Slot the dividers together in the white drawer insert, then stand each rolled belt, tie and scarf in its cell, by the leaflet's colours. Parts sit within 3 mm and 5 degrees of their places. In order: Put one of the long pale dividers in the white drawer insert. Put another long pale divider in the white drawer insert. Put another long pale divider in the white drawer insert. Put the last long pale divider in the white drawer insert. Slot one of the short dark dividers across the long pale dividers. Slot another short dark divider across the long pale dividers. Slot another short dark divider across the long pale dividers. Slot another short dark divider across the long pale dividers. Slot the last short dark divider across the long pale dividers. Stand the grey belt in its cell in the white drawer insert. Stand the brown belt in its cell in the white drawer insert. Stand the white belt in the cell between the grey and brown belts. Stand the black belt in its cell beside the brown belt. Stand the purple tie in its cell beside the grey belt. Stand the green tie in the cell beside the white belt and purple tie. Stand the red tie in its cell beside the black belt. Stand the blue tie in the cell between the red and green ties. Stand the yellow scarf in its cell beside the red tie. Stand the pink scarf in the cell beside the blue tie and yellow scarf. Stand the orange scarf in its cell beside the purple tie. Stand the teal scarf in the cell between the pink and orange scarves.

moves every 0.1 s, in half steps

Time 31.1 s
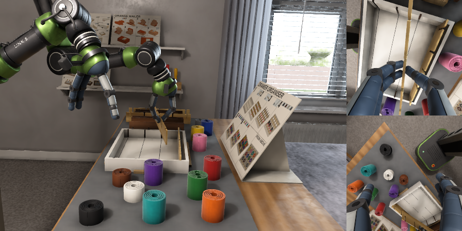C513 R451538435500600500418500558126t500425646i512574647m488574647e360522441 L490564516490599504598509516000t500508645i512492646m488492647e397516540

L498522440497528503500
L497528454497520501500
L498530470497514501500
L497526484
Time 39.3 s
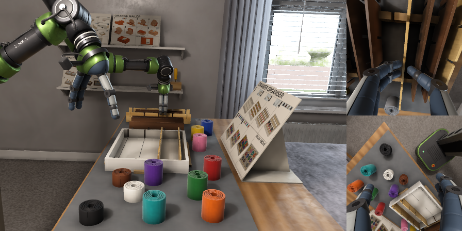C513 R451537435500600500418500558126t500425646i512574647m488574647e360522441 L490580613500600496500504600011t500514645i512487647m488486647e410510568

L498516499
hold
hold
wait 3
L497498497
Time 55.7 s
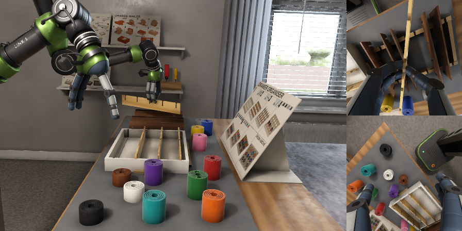C513 R451537435500600500418500558126t500425646i512574647m488574647e360522441 L479562595497600499549503587000t500508644i512492646m488492647e391519559

L465498375499542502500
L463500375499544504500
L465500375499544504500
L465500375499542504500
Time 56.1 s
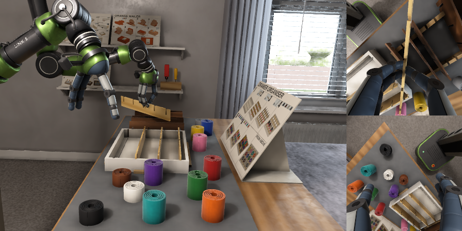C513 R451537435500600500418500558126t500425646i512574647m488574647e360522441 L473562572495600500571504571000t500508644i512492646m488492647e380521553

L465498375499542504500
L465498375499542504500t500481490i500518491m500518491
L465500375499542504500
L466500374497542503500
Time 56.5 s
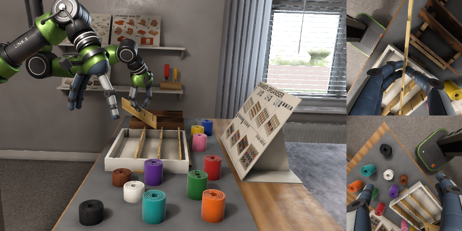C513 R451537435500600500418500558126t500425646i512574647m488574647e360522441 L467562550493600502586505550000t500508644i512492646m488492647e372522551

L465500375497542503500
L467500378497542503500
L468504385496540505500
L471506390496538505500
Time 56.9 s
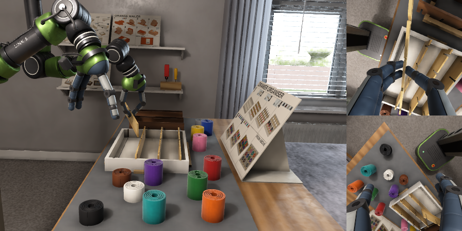C513 R451537435500600500418500558126t500425646i512574647m488574647e360522441 L461563528491600503596508526000t500508644i512492646m488492647e369522551

L473508397497534503500
L474512406497530503500
L478518418497528503500
L480524429497524503500
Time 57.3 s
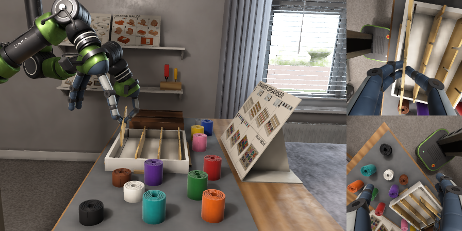C513 R451538435500600500418500558126t500425646i512574647m488574647e360522441 L457565512490599504599510507000t500508644i512492646m488492647e370522550

L484528448497518501500
L489528466497510501500
L495524483
L498516495
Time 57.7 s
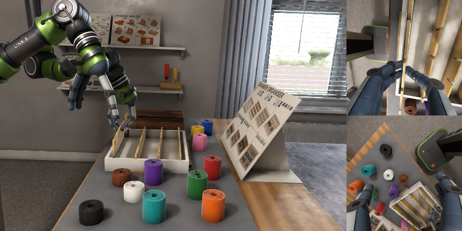C513 R451538435500600500418500558126t500425646i512574647m488574647e360522441 L455570506489599504599511501000t500508644i512492646m488492647e371522549

L498508499500502500500
hold
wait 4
L499500502
hold
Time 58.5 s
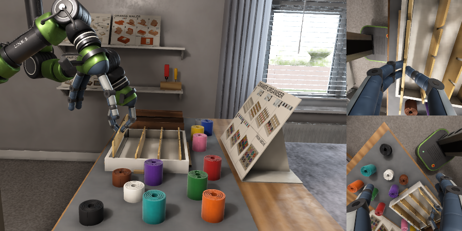C513 R451538435500600500418500558126t500425646i512574647m488574647e360522441 L455571506489599504599511500000t500508644i512492646m488492647e371522549

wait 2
L497502501
L499506504499500502500
L501508504
L504506501
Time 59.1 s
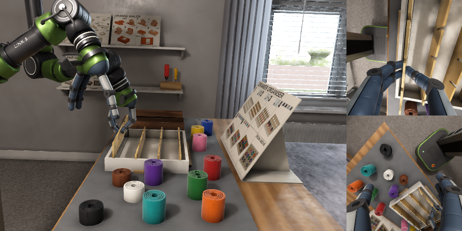C513 R451538435500600500418500558126t500425646i512574647m488574647e360522441 L455572506488599504599512500000t500508644i512492646m488492647e371522549

L504504499t500482491i500519490
L504502499
L502504501498500499500
L498506499
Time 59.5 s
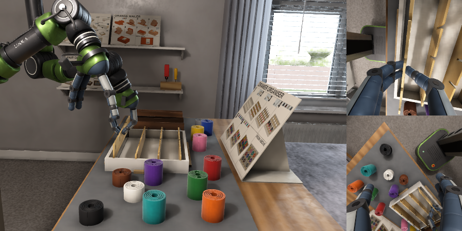C513 R451538435500600500418500558126t500425646i512574647m488574647e360522441 L456573506488599504599512500000t500508645i512493646m488492647e372522548

L496506501
L494504500498500499500
L492502499
L491502501
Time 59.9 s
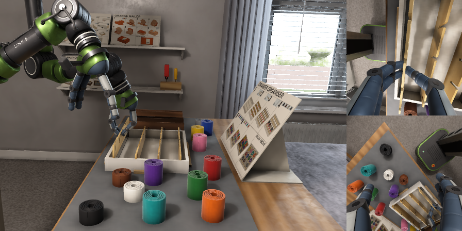C513 R451538435500600500418500558126t500425646i512574647m488574647e360522441 L456574506488599503599512500000t500508645i512492646m488492647e371522549

L496502501
L499504502
L501508503497500501500
L501508503
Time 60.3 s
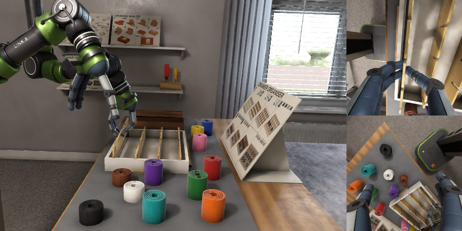C513 R451538435500600500418500558126t500425646i512574647m488574647e360522441 L456575506488599502599512500000t500509645i512492646m488493647e371522549

L499506502
hold
hold
hold
L497514501
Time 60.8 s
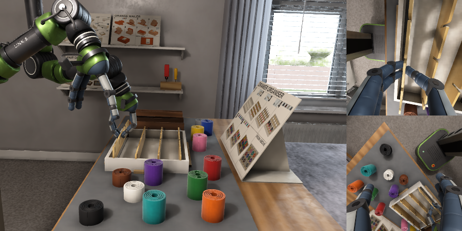C513 R451538435500600500418500558126t500425646i512574647m488574647e360522441 L456576506488599501599512500000t500509645i512493646m488493647e371522549

L497528501499500497500
L497534501
L497528501
L497516501498500499500
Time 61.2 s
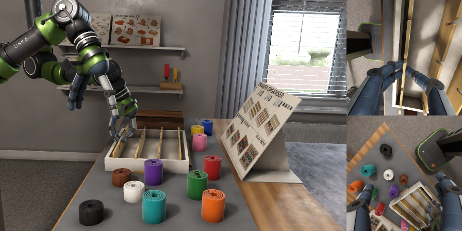C513 R451538435500600500418500558126t500425646i512574647m488574647e360522441 L456581506489599501599511500000t500509645i512493646m488493647e370522550

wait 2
Lm500519490
hold
Lt500486494i500514493m500514493
Lt500495498i500505498m500505498
Lt500501500i500499500m500499500
Lt500502500i500498500m500498500
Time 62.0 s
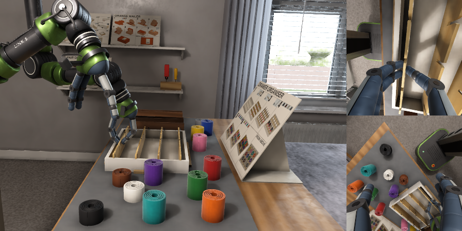C513 R451538435500600500418500558126t500425646i512574647m488574647e360522441 L456582506489599500599511500002t500510645i512491647m488491647e370522550

Lt500503500i500497500m500497500
Li500497500m500497500
hold
Li500498500m500497500
L497496501t500501500m500498500
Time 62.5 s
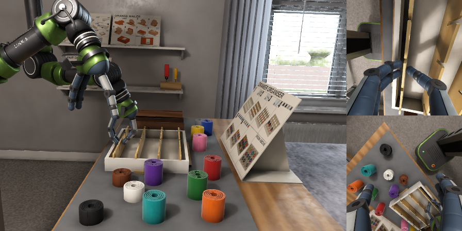C513 R451538435500600500418500558126t500425646i512574647m488574647e360522441 L456582506489599500599511500008t500513645i512488647m488487647e370522550

L497482501i500499500
L499466504500498500500t500501500
L505452515501490498500
L512450527503480499500
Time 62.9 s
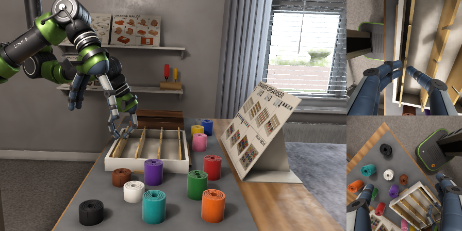C513 R451538435500600500418500558126t500425646i512574647m488574647e360522441 L456576508489599500599511503010t500514645i512487647m488486647e370522550

L517460542503470499500
L521472550503466499500
L523484555503462497500
L526490560503460497500
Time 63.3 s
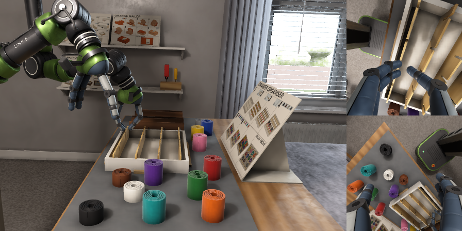C513 R451538435500600500418500558126t500425646i512574647m488574647e360522441 L460572516490600499597510524010t500514645i512487647m488486647e371522550

L525496562503456497500
L527498562503456497500
L527498562503456497500
L527498562503456497500
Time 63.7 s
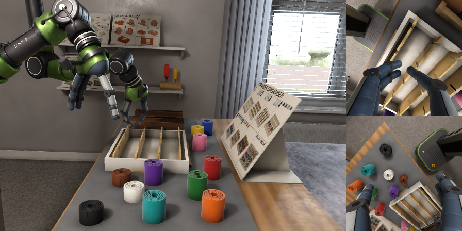C513 R451537435500600500418500558126t500425646i512574647m488574647e360522441 L465571528492600498586508550010t500514645i512487647m488486647e373522549

L526500564503456497500
L526498564503456497500
L526498564503456497500
L527498562503456497500
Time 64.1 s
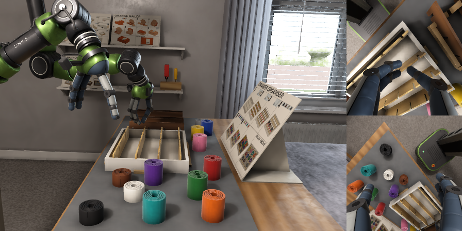C513 R451538435500600500418500558126t500425646i512574647m488574647e360522441 L470571538494600497572506569010t500514645i512487647m488486647e377522549

L527500562503454499500
L527498562501454498500
L526498564501456498500
L526498564501456498500
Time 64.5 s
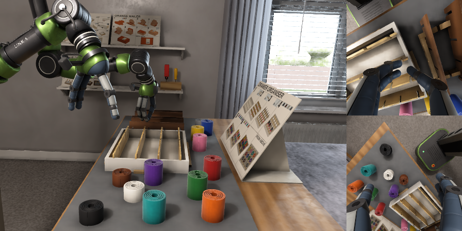C513 R451538435500600500418500558126t500425646i512574647m488574647e360522441 L475571551496600496547505588010t500514645i512487647m488486647e383521549

L525500562503456499500
L526500560503458499500
L524502557501460498500
L521506554501464498500
